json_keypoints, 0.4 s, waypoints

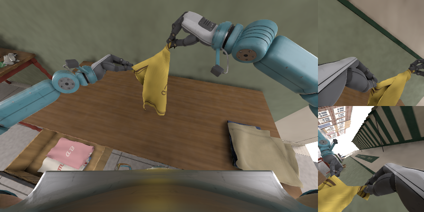R 503 -46 1272, 55 55 -63, 25 61 75, 0, tips 18 41 125, 22 53 126, 3 44 122. L 495 120 1177, 4 -97 -23, -100 -2 -9, 0, tips 14 -43 124, 22 -48 125, 4 -45 125. Base. Head 0 55. Camera 113 0 1441, 57 0 -82, 0 -100 0
{"right": {"points": [436.4, -111.4, 1347.9, 500.0, -51.7, 1265.0, 505.0, -39.4, 1280.0], "thumb": [18.3, 41.2, 125.5], "index": [22.2, 52.8, 126.4], "middle": [3.3, 43.8, 122.4]}, "left": {"points": [490.3, 236.2, 1204.5, 485.4, 119.4, 1175.9, 505.4, 119.8, 1177.7], "thumb": [13.8, -43.0, 123.6], "index": [21.6, -48.2, 125.0], "middle": [4.4, -45.2, 124.8]}, "base": [0.0, 0.0, 0.000], "head": [-0.001, 0.960]}

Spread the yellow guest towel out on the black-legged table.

{"right": {"points": [426.6, -118.5, 1339.7, 500.5, -58.2, 1266.2, 503.4, -46.1, 1281.9], "thumb": [21.1, 81.8, 102.8], "index": [17.2, 22.4, 110.0], "middle": [5.2, 38.3, 118.0]}, "left": {"points": [482.6, 227.6, 1236.8, 485.0, 117.4, 1188.2, 504.8, 118.4, 1191.0], "thumb": [20.1, -77.7, 103.0], "index": [17.7, -23.2, 111.0], "middle": [5.0, -34.0, 117.7]}, "base": [-0.2, -0.5, 0.000]}
